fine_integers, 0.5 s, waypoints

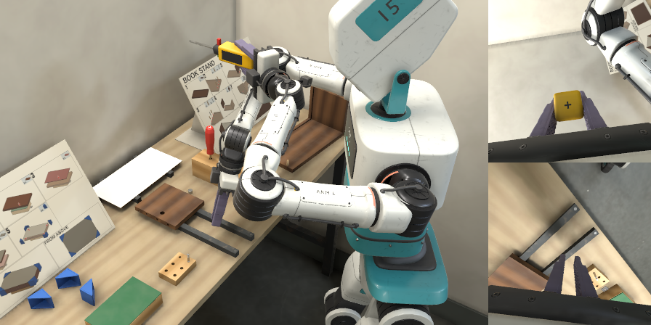R 481 -60 883, 22 17 -96, -17 98 13, 19. L 424 -225 1319, 51 -86 -1, -1 0 -100, 42. Base. Camera 322 1110 1947, 6 -80 -59, -100 -7 0
48062,-5992,88291,-2209,28856,2206,1928,42387,-22511,131938,-5281,19295,-19203,4177,0,0,0

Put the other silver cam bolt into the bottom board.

53687,3822,88730,-10152,24510,2655,1928,42386,-22486,132076,-5246,19261,-19223,3182,-5,-2,-2
